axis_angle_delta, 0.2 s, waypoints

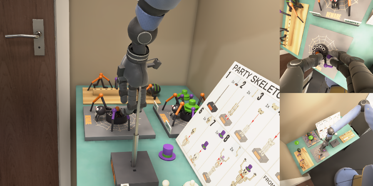R 675 -302 901, 21 29 -93, -38 -85 -35, 22, tips 0 -23 176, 15 22 178, -15 22 178. Base. Camera 20 -826 1276, 75 55 -37, 61 -79 8

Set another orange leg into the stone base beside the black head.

position: 1.6 0.3 1.3; rotation: -0.05 0.35 -0.93 3.2; gripper: 2.3; thumb: 0.0 0.0 0.0; index: 0.0 0.0 0.0; middle: 0.0 0.0 0.0
base: 0.0 0.0 0.0
